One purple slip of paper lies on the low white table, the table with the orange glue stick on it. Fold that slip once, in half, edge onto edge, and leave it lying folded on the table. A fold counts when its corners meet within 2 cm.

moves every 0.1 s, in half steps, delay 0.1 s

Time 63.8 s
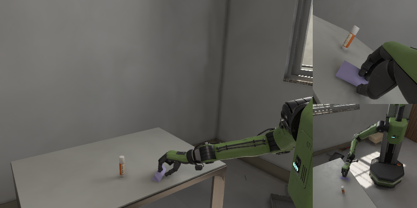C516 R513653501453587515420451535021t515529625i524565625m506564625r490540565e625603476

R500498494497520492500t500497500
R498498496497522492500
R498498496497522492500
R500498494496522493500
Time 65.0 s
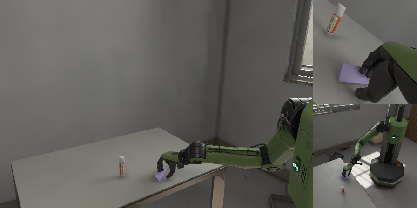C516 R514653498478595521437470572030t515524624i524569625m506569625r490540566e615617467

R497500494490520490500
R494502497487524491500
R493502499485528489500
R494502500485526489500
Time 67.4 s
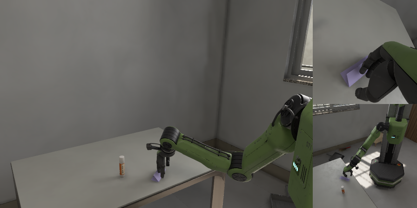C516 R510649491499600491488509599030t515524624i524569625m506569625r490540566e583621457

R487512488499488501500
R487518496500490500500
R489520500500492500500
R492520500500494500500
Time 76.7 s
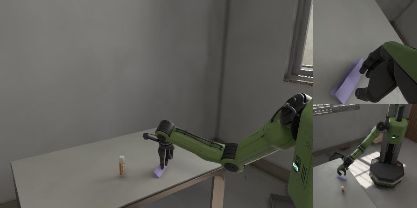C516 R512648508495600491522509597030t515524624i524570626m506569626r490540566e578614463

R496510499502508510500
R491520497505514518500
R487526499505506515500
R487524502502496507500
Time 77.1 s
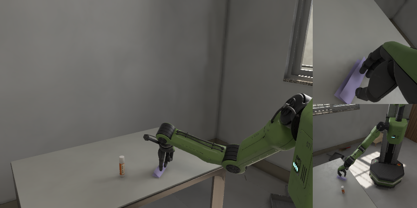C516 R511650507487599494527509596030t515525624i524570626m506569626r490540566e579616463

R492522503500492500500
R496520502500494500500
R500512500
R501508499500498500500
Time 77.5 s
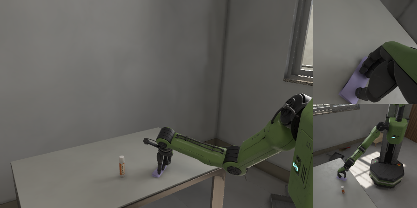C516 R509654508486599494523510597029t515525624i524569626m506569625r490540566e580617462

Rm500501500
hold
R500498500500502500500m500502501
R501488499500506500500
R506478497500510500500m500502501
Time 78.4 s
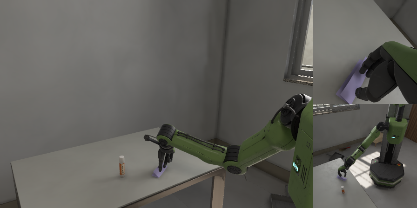C516 R510650506485599495527509596030t515525624i524569626m506570626r490540566e580616462

R488506472500480500500
R485516484499482499500
R487522496500486500500
R490524502500490500500
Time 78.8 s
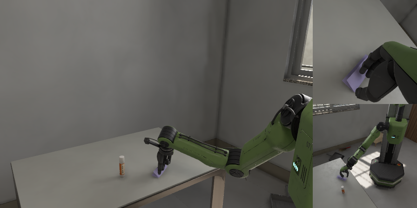C516 R508651501486599493516509598030t515525624i524569626m506569626r490540566e581619460

R497520500500494500500
R499512499
R500508500
hold
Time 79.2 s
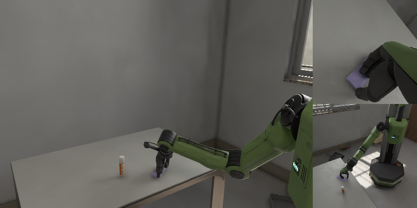C516 R507654501487599492511509599029t515525624i524569626m506569625r490540566e582619459

hold
R501498499m500502501
R501488499499504499500
R506478497500508500500m500502501
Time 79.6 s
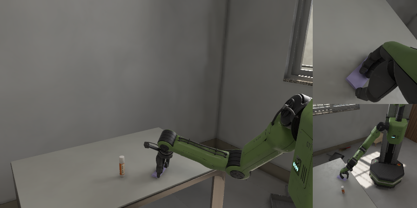C516 R508654501487599492511509599030t515525624i524569626m506569625r490540566e582619459

R508472494500510500500
R507478484500502500500m500499500
R499488475500492500500
R493500469500484500500
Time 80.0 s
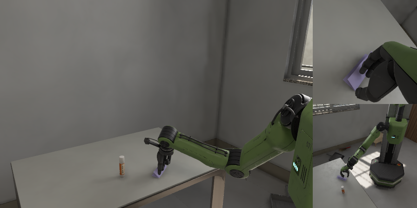C516 R509650499486599493514509599030t515525624i524569626m506570626r490540566e582619460

R488506472500482500500
R487516485500484500500
R487522496500488500500
R490524502500492500500
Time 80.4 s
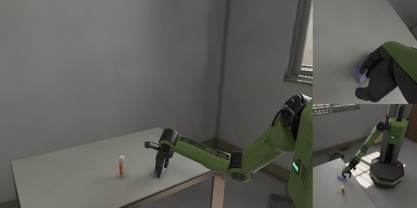C516 R507652495487599491502509600030t515525624i524569626m506569626r490540566e583621458

R496520502500494500500
R500512500
R500508500m500501500
hold
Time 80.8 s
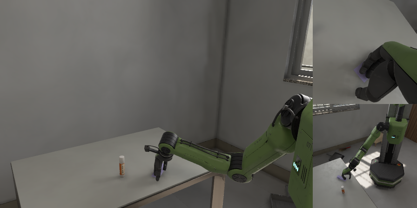C516 R506655495488599491499509600029t515525624i524569626m506568625r490540566e583621457

R501504499m500502501
R501496499500502500500
R501488499500504500500m500503501
R506478497500508500500
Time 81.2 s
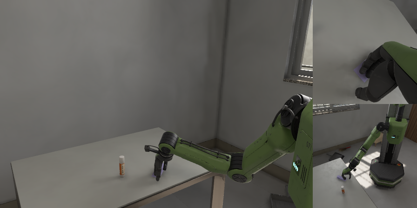C516 R506654495488599491499509600030t515525624i524569626m506569625r490540566e583622457

R510472495500510500500m499500500
R511474494500510500500m500499500
R510478495500508500500
R506486497
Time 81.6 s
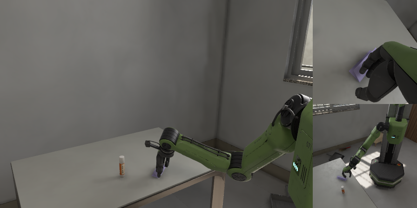C516 R508649494487599491506509599030t515525624i524569626m506570625r490540566e583621458

hold
R500500500
hold
Ri499501500
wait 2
Ri499501500
hold
Ri499501500
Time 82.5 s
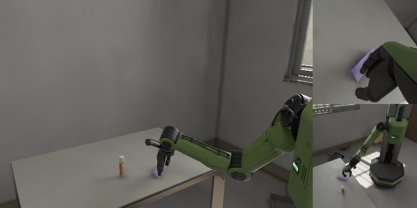C516 R508648494487599492507509599031t515525624i522571626m506570625r490540566e583620458

Ri499501500
Ri499501500
Ri499501500
hold
Ri500501500
hold
Ri500501500
Ri500501500
R500500500503492497500
R499498501504482496500i500501500
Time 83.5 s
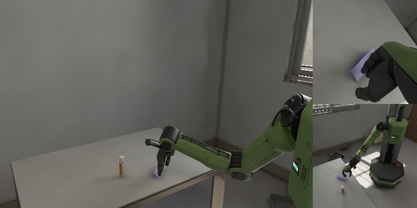C516 R508648494487599492506509599032t515525624i521573626m506570625r490540566e583620458

R499498501507474493500i500501500
R499496501510468493500
R499496501511466491500i500501500
R499498504512466490500
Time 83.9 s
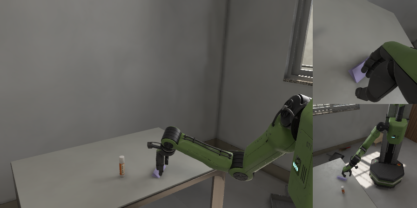C516 R508647494494600496486503599032t515525624i521574626m506570625r490540566e585621459

R497500503512466490500i500501500
R497500503512466490500i500501500
R497500503512466490500
R497500503514466491500i500501500
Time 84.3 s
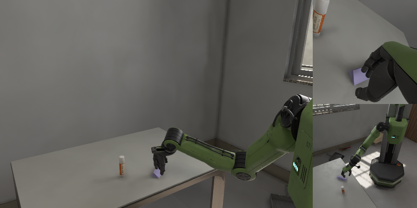C516 R508647496502600504462497592033t515525624i521575626m506570625r490540566e587621460

R497500503514468491500
R499500504515468490500i500501500
R499502504515468490500i500501500
R499502504515468490500
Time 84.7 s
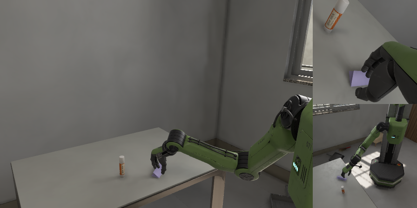C516 R508647497507599516440492580033t515525624i521576626m506570625r490540566e590621460

R496502504517468488500i500501500
R496502504517468488500
R497504506517470488500i500501500
R497504506517470488500
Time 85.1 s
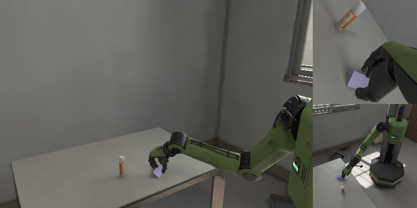C516 R507648499510595530423489562034t515525624i521577626m506570625r490540566e593621460

R497504503515474490500i500501500
R497502503512480493500
R499500501i500501500
R500500500501498499500
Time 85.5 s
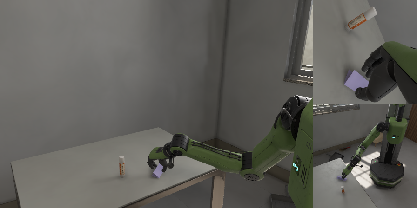C516 R507648500510591541412489547034t515525624i521578626m506570625r490540566e595622461

Ri500501500
hold
Rt500503500i500503500m499501500
Rt499502500
Rt499502500i500503500
Rt500502500i500503500m499501500
Rt500503500
Ri500503500m499501500
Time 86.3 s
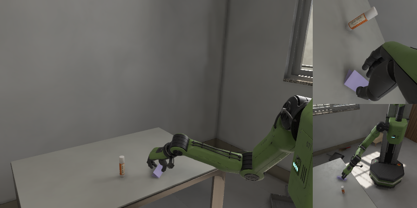C516 R507648500511591541412489547034t514528624i521583626m505571625r490540566e595622461

Rt501503500i500503500m499501500
Rt501503500
Rt501503500i500503500m500501500
Rt501503500i500503500
Rt500504500i500503500m500501500
Ri500503500m500501500
Rt501504499i500503500
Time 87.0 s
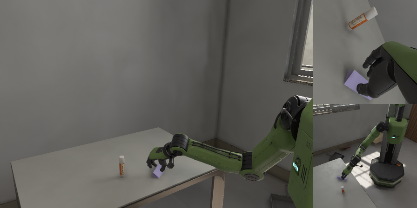C516 R507648500511591541412489547032t516534624i521588626m504573626r490540566e595622461

Rt501504499i500503500m500501500
R501500499t501504499m500501500
R504500496499500499500t501504500i500502500m500501500
R505502494t501504499
R505502494499500499500t501504499m500501500
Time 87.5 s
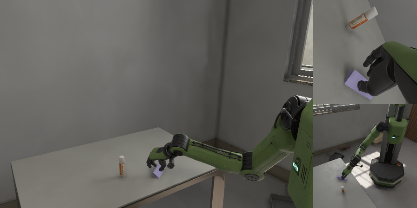C516 R507648499511591540412490547029t516539623i521592626m504574626r490540566e595622461

R505502494499502499500t501504499i500501500m500501500
R507502493
R507502493500500497500m500501500
R505500494500500497500i500501500m500501500
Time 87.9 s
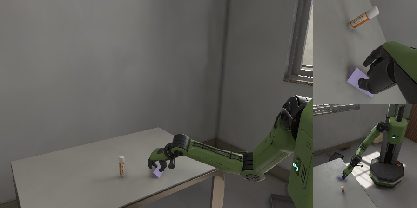C516 R509649498512591539413491548025t517544622i521593626m504575626r490540566e596622460

R503500497m500501500
Rm500501500
Ri500501500m500501500
Rm500501500
R500502500m500501500
R504508501504492498500i500501500m500501500
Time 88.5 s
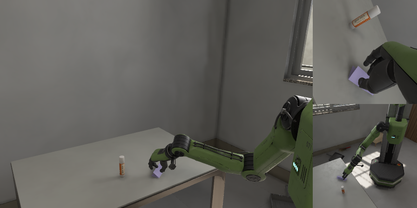C516 R510649497513591539413492548026t518545622i521595626m504577626r490540566e596622460

R507514504508486497500m500501500
R504512504510484498500m500501500
R500508503507486501500i500501500m500501500
R496510502504490501500m500501500
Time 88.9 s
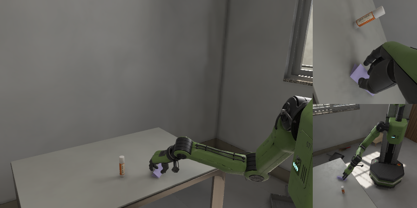C516 R510651498511589544409491541027t518545622i521596626m504578626r490540566e599622460

R494512503501494501500m500501500
R492514503i500501500m500501500
R494512503500498500500m500501500
R496510502500498500500m500501500
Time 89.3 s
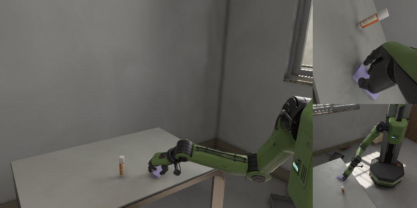C516 R509653499508588547407490536029t518545622i521597626m504579626r490540566e600623460

R499510501500498500500i500501500m500501500
R500506500m500501500
R500504500m500501500
Rt499500500i500501500m500501500
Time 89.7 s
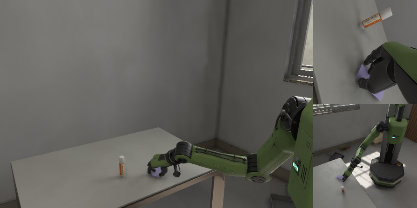C516 R509655499507588547407490534030t517545622i522598626m504580626r490540566e600623459

Rt499499500m500501500
R500502500t499498500
Ri500501499m500501499
Rt500499500
R500502500501498499500t500501500m500502500
R501502501504494496500t500502499i500499500
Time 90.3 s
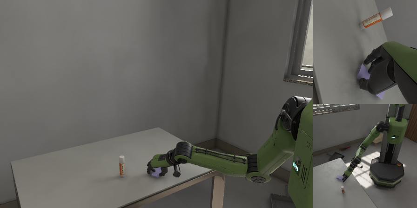C516 R509655499507588547407490534032t516544622i522600625m504582625r490540566e600623459

R501502501505494494500t501503499
R501502501504494496500t501503499i500498500
Rt501503499
Ri500498500
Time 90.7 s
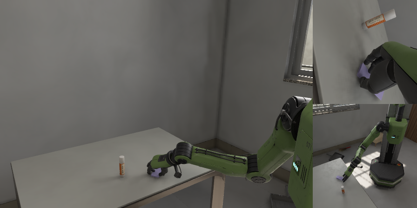C516 R509656500508586550405492530028t516548621i522598625m504583625r490540566e600623459

Rt501500500i500498500
Rt500498501i500498501
Rt500496502i500497501m500498500
Rt500495502
hold
Rt500497501i500499500m500498500
Rm500499500
Ri500499500
hold
Ri500499500
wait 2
Rt500499500i500497500m500498500
hold
Rm500498500
Ri501497500
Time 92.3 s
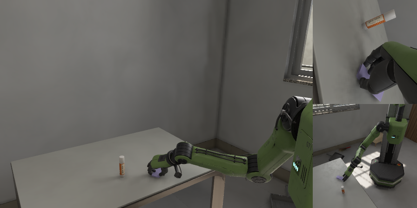C516 R509656500508586550405491530025t516546621i521591626m504579626r490540566e601623459

Rt500501500m500499500
hold
Rt501500500i500499500
R500502500500500497500
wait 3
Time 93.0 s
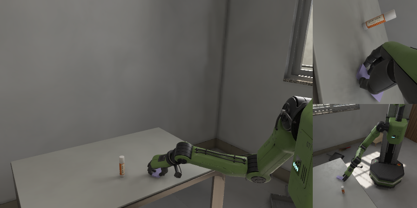C516 R509655500509586550405492530023t516546622i521591626m504578626r490540566e600623459

hold
hold
Rt500501501
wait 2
Rt500499500
Rt500498500
hold
Rt500498500
Rt500498500
hold
Rt501500500
R501502501500500500500
R501502501500498503500t501502500
R501502501503496506500
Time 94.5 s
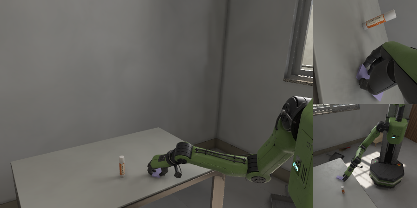C516 R509656500508586550405492530024t516545622i521590626m504578626r490540566e600623459

R503502503502494507500
R502500504502496507500
R500500503502496504500
Rt500498501
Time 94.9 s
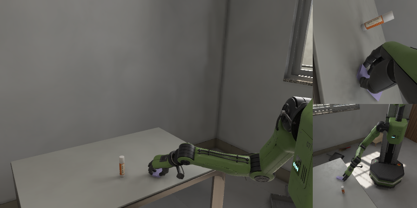C516 R509656500503586551405487527022t516547621i521590626m504578626r490540566e604623460

Rt500497501
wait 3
Ri500499500m500501500
Ri500497500
hold
Ri500497500
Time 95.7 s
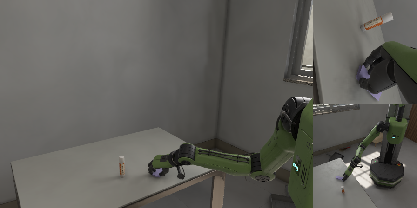C516 R509656500502585552404486526023t516546622i521588626m504579626r490540566e604623461

Ri500497500
Ri500497500
Ri500497500
Ri500497500
Ri500497500
Ri500497500
Ri500497500
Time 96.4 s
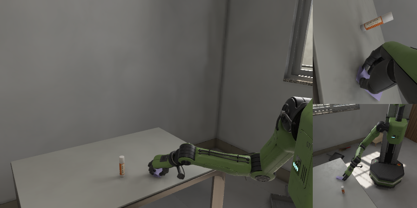C516 R509656500502585552404486526020t516546622i521583626m504579626r490540566e604623461

Ri500497500
Ri500497500
Ri500497500
Ri500497500
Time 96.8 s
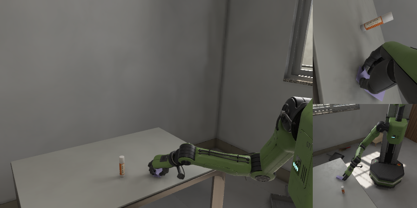C516 R509656500502585552404486526019t516546622i521580626m504579626r490540566e604623461

hold
Rt498499500i500502500m500502500
hold
Ri499503500
Rt501500500i499503500m500501500
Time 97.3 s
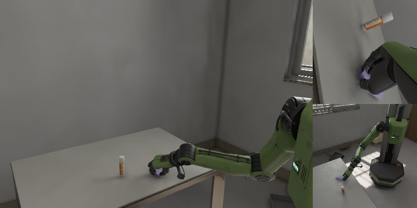C516 R509656500502585552404486526021t514545622i521580626m504580626r490540566e604623461

Ri500503500m500501500
Rt502501500i500503500
Rt502502500i501503500
Ri501503500
Ri500503500
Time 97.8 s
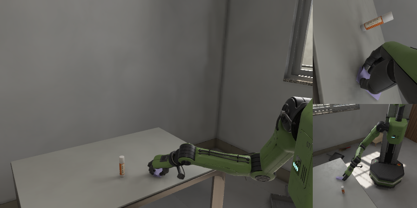C516 R509656500502585552404487526022t515546622i521585626m504581626r490540566e604623461

Ri500503500
Rt501500500
Rt500498501i500502500
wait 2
R500496500500502500500
R500492500499504499500t500498501
R499486501499506499500t500498500
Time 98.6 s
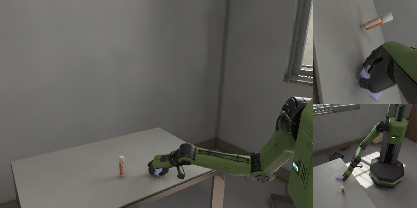C516 R509655500502585552404487526025t515545622i521588626m504581626r490540566e604623461

R501484501500506497500i500501500
R504484501499506499500
R506482503499508499500t500501500
R503486503497508500500
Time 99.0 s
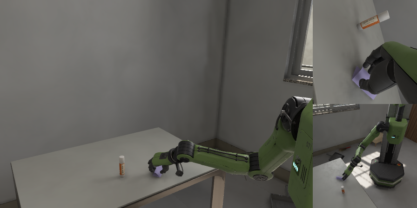C516 R510652500506586551406488531027t515544622i521589626m504581626r490540566e603622461

R501492501
hold
hold
R497498503495508511500t500487502i503486500m502494500
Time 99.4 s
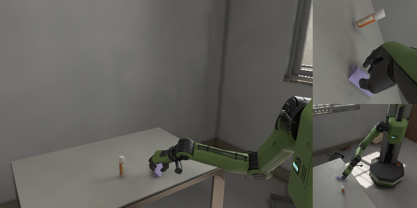C516 R510651501507587550407488534026t515545623i521589626m504581626r490540566e602622462

R495496506489514520500t500474502
R493494507488516524500
R493496507488514524500
R495496506488514522500
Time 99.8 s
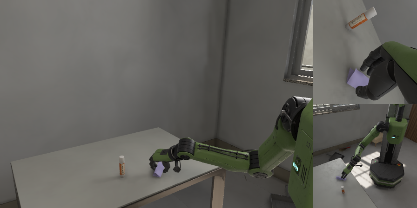C516 R509650501500590544412480542037t515524625i524576626m506576626r490540566e603621463

R495496506489512520500t500498500
R495496506489510520500
R495498506491508519500
R495498506491508516500
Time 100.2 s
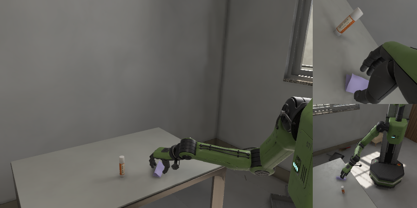C516 R507649502490592537420471552042t515519625i524575626m506576625r490540566e606619465

R496498504492506514500
R496498504493504513500
R497498503493502513500
R497498503493502513500
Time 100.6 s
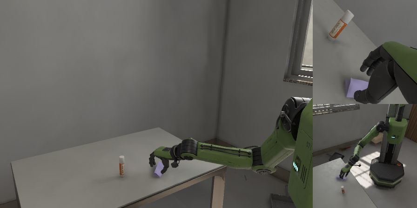C516 R506649503481593532426465557042t515518625i524575626m506576625r490540566e607618466

R497498503495502511500
R497500503495502509500
R497500503495500509500
R497500503497498509500
